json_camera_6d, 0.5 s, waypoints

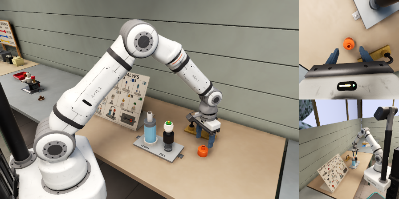R 242 179 903, 3 87 49, -46 -42 78, 66. Base. Camera 679, -3 -88 -48
{"arm": {"position": [0.242, 0.179, 0.903], "rotation": [-0.885, 0.246, -0.394, -0.464, -0.422, 0.779], "gripper": 0.066}, "base": [0.000, 0.000, 0.000]}

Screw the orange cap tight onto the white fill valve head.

{"arm": {"position": [0.242, 0.187, 0.907], "rotation": [-0.862, 0.261, -0.434, -0.506, -0.406, 0.761], "gripper": 0.066}, "base": [0.000, 0.000, 0.000]}
